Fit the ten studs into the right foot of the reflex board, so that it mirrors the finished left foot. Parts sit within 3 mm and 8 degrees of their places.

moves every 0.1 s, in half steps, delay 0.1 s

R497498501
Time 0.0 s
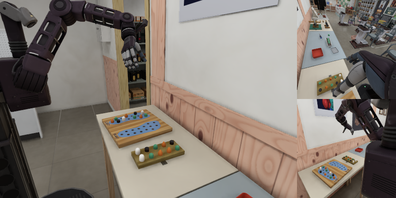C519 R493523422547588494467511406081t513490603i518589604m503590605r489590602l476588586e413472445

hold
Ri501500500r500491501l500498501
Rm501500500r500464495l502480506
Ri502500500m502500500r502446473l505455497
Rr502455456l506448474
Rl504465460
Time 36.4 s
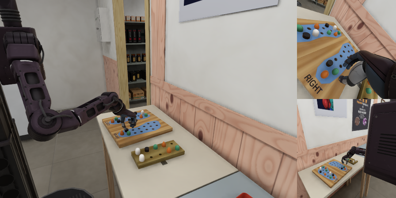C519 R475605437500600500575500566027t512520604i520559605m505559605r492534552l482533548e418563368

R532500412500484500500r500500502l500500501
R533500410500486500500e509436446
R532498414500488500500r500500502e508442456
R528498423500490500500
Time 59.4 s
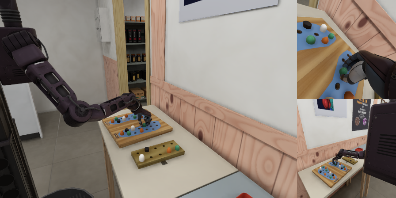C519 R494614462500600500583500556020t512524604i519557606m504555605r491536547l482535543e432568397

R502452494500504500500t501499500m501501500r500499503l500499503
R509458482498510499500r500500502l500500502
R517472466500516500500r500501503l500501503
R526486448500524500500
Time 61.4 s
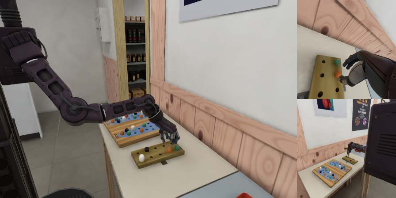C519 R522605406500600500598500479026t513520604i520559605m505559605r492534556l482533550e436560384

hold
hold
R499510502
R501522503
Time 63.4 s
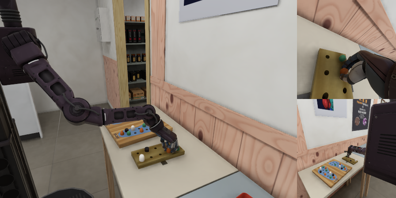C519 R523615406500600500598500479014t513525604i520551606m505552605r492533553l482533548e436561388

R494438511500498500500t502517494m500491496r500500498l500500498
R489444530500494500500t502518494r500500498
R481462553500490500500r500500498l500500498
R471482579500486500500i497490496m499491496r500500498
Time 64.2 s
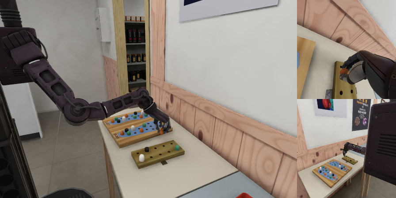C519 R515603427500600500600500493014t513525604i520550606m505552605r492533549l482534544e436563390

R461500605500480500500
R461500605502480501500
R463502601500480500500t502519494r500501499
R464504598500484500500
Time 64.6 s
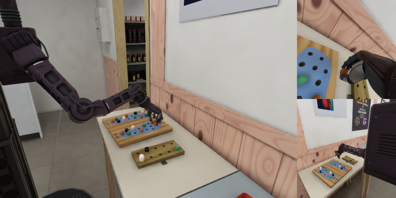C519 R506603452500600500600500510014t513525604i520550606m505552605r492534548l482535543e435566403

R468504586500488500500
R475504568502492501500
R480504548502494501500
R488500527r499501499
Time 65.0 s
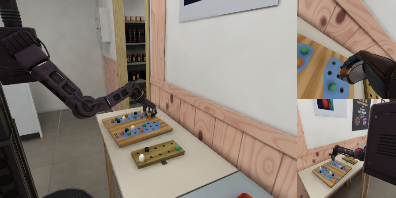C519 R501604467500600500598500517014t512525604i520550606m505552605r492535547l482535543e434567411

R493500512
R496500505
R497500503
hold
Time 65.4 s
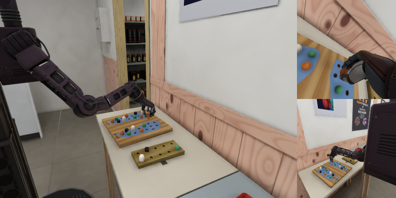C519 R500604471500600500598500519014t512525604i520550606m505552605r491536547l482535543e433567414

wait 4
R498498499498500499500
hold
hold
hold
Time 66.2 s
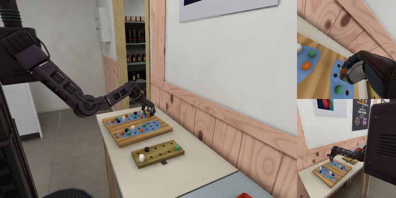C519 R500604471500600499598500519014t512525604i520550606m505552605r491536547l482535543e433567414

R497508501t503526489i498486494m499488494
R497518501t504528488m499487494
R497526503i497486494
R497528503
R497526501
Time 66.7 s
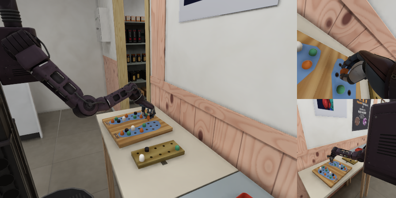C519 R500609471500600500598500519012t513526604i520550605m504552605r491536547l482535543e432568415

R498520499i498485494
R497516501
R497516501t503527488
R497518501
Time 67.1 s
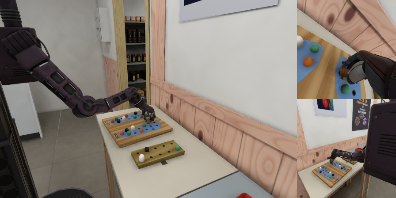C519 R500613471500600500598500519012t513526604i521550605m504552605r491536547l482535543e432568415

R496524499
R497528497
R498528499500500500500
R499534497
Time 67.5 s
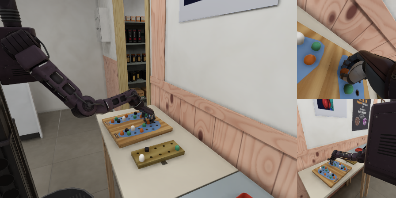C519 R499615471501600500598499519012t513526604i522549605m504552605r491536547l482535543e431568416

R499538497
hold
hold
R498520499t502521493i497490497m500490496
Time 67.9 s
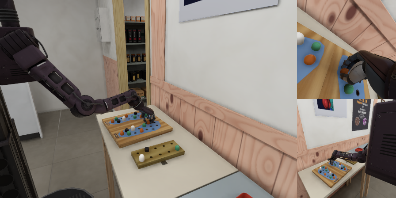C519 R499615471502600501598498519012t513526604i522549605m504552605r491536547l482535543e431568416

R498504499t501507498i499497499m500497499e503500492
R500498500t500499500i500501500m500501500
R498494499t500497500i500504500m500503500
R497484501t500496500i501506500m500506500
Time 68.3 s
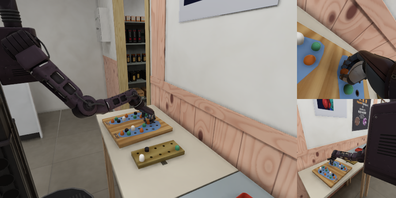C519 R500615471500600500598500519014t513524604i521549605m504552605r491536547l482535543e432568415

R497474501t500495500i500510500m501507500r500500503l500500501
R496462499t500497500i499508500m501505500r500499503l500498505
R496454492500498500500t500499500i498504500m501502500r500498506l500499504
R499458474500496500500m501500500r500500504l500499502
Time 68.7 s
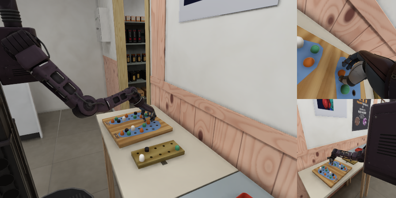C519 R499610471500600500598500519027t513519604i522558605m504559605r491535549l482534544e432568414

R498470454500492500500l501499502
R496484428500490500500r500500502l501499502
R496494413500488500500r500500502
R495500402500486500500
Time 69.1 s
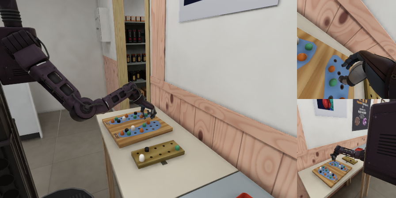C519 R499604459500600500597500525027t513520604i520559605m505559605r491535553l482532548e432568399

R494500400500484500500r500500501l500500501
R495500398500484500500
R497500399500484500500r500499501
R497500399500484500500
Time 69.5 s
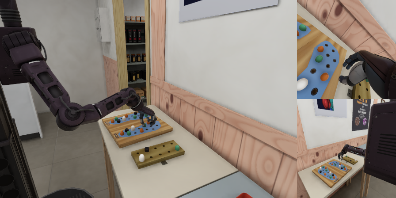C519 R499604438501600500593499536027t513520604i520559605m505559605r491535555l482532549e429563378

R496500401500486500500e486452410
R496502407499488502500
R495504415499490502500
R496504435500494500500
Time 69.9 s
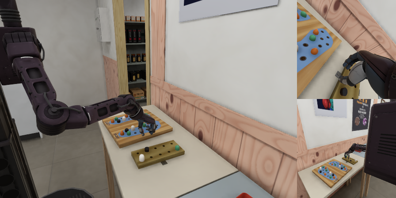C519 R498604417500600500589500545027t513520604i520559605m505559605r491534555l482532550e426553362

R498502454
R498502476500498500500
R500502489
hold
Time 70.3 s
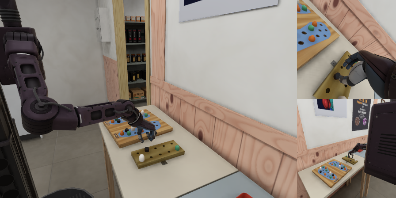C519 R498605409500600501588499547027t513520604i520559605m505559605r491534555l482532550e424550357

R498500499
hold
hold
hold
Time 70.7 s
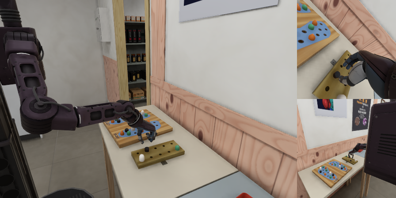C519 R498605408500600501588500547027t513520604i520559605m505559605r491534555l482532550e424550357

hold
hold
R499500504
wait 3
R499510502
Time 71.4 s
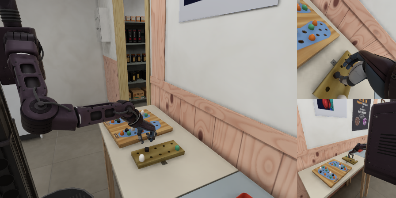C519 R498605408500600501588500547027t513520604i520559605m505559605r491534555l482532550e424550357

R499522502
R499532502
R499536502
R499532502
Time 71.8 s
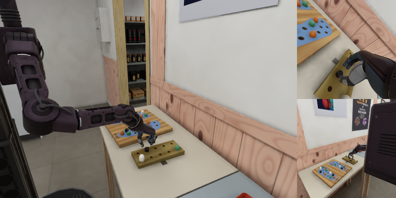C519 R498612408500600501588500547027t513520604i520559605m505559605r491534555l482532550e424553359

R499524502t500504500i500496500m500495500
R499516502
R499508502i500496500m500495500
Rt500504500i500496500m500495500
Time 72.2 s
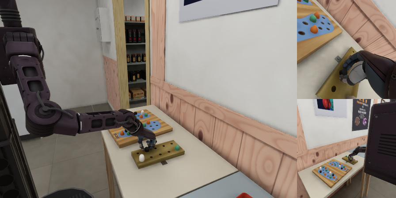C519 R498615408500600501588500547020t513523604i520556605m505555605r491534555l482532550e424555361

R497500501i500496500m500495500
Rt500498500i500495500m500501500
Rt500498500i500495500m500501499
Ri500497500
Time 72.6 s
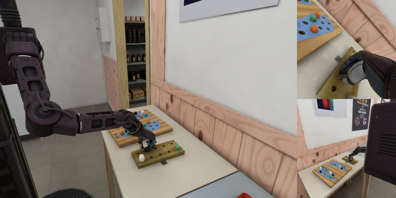C519 R498615408500600501588499547018t513522605i520551605m505553606r491534555l482532550e424555361

Rt501509498i499499499m500495499
Rt501511498i499498499m500494499r500500497l501501498
R499488502
R499474502t500509498i499496499m500494498
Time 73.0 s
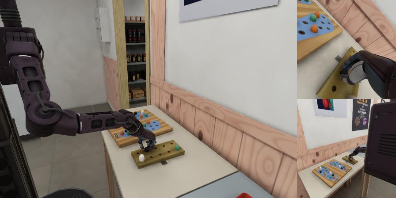C519 R498615408500600501588500547015t513524604i520551605m506553606r491534553l482533548e424554361

R500452504t500511497i499494498m499492497r500500498l501500498
R501438513r500500498
R505446534r500500498l500500498
R509464557t500512497r500500498l500500498
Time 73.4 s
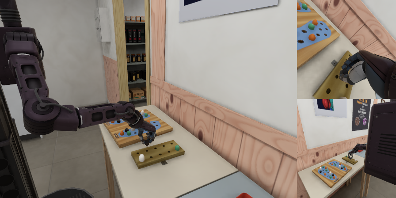C519 R498605410500600500588499547014t513524604i520550605m505552605r491534552l483533546e425551358

R514482584i499496498r500500498
R519494605
R520500614r500501498l500501498
R519500611
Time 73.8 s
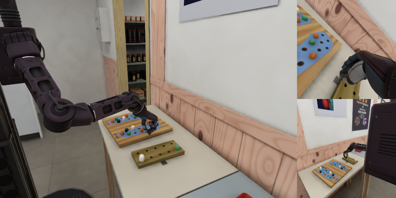C519 R502602428500600500588500547014t513524604i519550604m505552605r492534550l482533545e430556369

R517502604498500499500t500513496i499495499m500492496r500501498
R514504595t500515495i499494498m500491496l500501499
R511504574500500500500t500517494i499493498m500490495r500501499
R508504554
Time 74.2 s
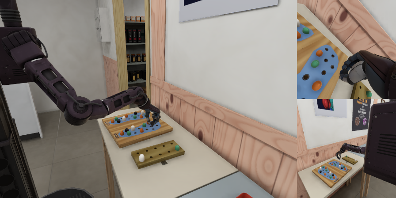C519 R506603451500600500588501547014t513525604i519549605m505552605r492535548l482535543e438561392

R504502529t500514496i500495498m500491496
R499500515t499511497i500497499m500492497r500501499
hold
hold
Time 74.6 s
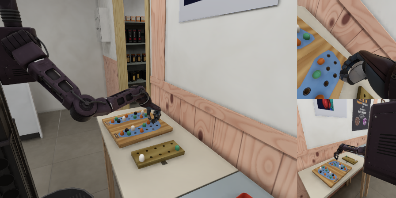C519 R507604455500600500588500547014t512524604i520549605m505552605r492536547l482535542e439562396

R497500501
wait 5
R498498499
hold
hold
hold
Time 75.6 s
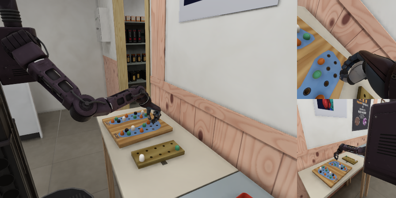C519 R507604455500600500588500547014t512524604i520549605m505552605r492536547l482535542e439562396

R497508503498500499500t501517494i499495498m499489494
R494518504497500497500t501519494i499494498m499488494
R496526505497500497500i499493498m499487494
R497528503497500497500
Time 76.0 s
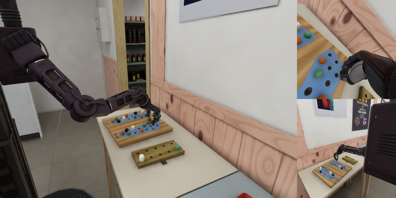C519 R506606455501600498588500547013t512525604i520549604m504552605r492536547l482535542e438562397

R497524501t501519493
R497520501i498495498
R497516501
R497516501
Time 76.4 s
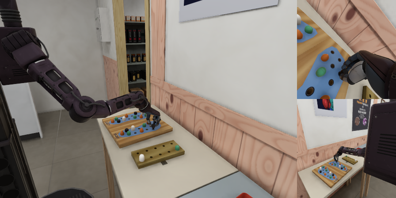C519 R506612455502600497588500547012t512525604i520548605m504552605r492536547l482535542e437564398

R498518499
R499524497
R499528497t500520493i499492498m501485493
R497528497t500523491i499491497m501484492
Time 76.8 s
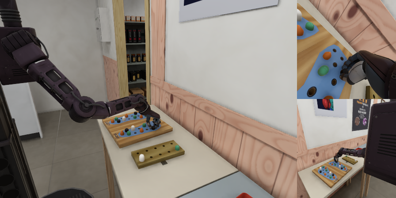C519 R506615456502600498588499547012t513525604i520548604m504551605r492536547l482535542e436564399

R497532497t501526489i498491496m500484492
R497534497t502527489i498489495m499486494
hold
R499534497i498490496
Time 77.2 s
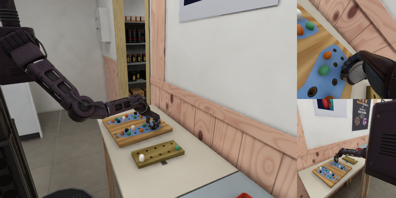C519 R506615455503600498588498547011t513526604i521547604m504552604r492536547l482535542e436564400

hold
hold
R498518499t501514496i499495498m500492498
R500504500t501500500i501500500m500499500
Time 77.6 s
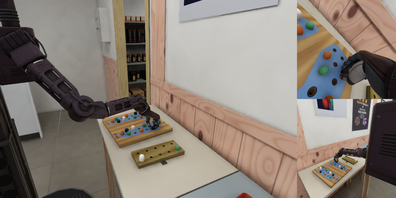C519 R506615455503600498588499547011t513526604i520548604m505552605r492536547l482535542e436564400

R500498500t500498500i501502500m500502500
R497492501t500496500i500504500m500504500
R497484501t499496500i501509500m500506500r500500501l500500501
R497476501t499495500i499510500m500506500r500497503l500498504
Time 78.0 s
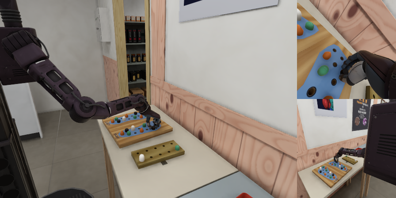C519 R506614455502600497588500547020t514522604i521552604m505556605r492536547l482535543e436564399

R500462500t499498500i499507501m500503500r500498505l500499503
R502452494r500499503l501499505
R512456479r500500502
R521470461r500501503l501499503
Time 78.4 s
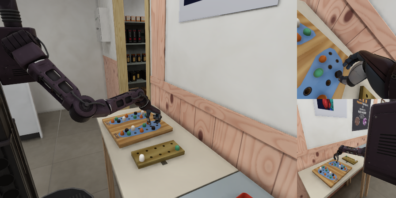C519 R507607454502600498588500547027t513519604i520559605m505559605r492534551l482533547e438563397

R534484438502500501500l500499502
R541494423r500500503l500500502
R546498415502500501500l500500501
R549498412
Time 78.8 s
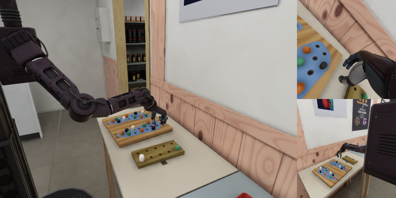C519 R516604438501600499588500547027t513519604i520559605m505559605r492534554l482533550e441557389

R549500412502502501500r500499501
R547500413
R545500418
R540502425500500500500
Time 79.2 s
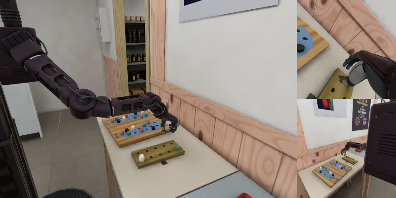C519 R525604422500600500589500547027t513519604i520559605m505559605r492534555l482533550e443553385

R530504443
R521502459500500500500
R511500476
R503500491
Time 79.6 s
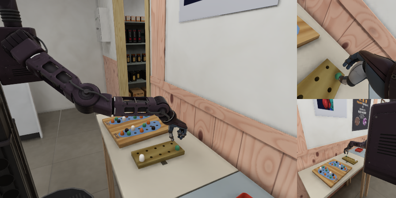C519 R532605411500600500588500547027t513519604i520559605m505559605r492533555l482533550e447548386

R501498498
hold
hold
hold
R497510501
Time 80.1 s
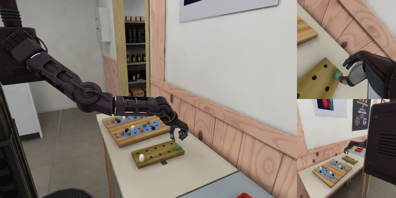C519 R533605410500600500588500547027t513519604i520559605m505559605r492533555l482533550e448548387

R497522501
R497532503
R497538501
R499532502
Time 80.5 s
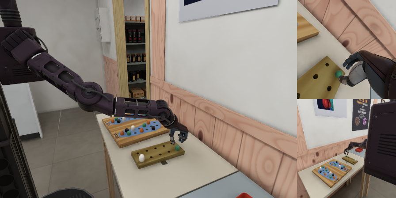C519 R533610410500600500588500547027t513520604i520559605m505559605r492533555l482533550e450548392

R497524501t500504500i500495500m500496500
R495514502
R496508500i500495500m500496500
Rt500503500i500495500m500496500
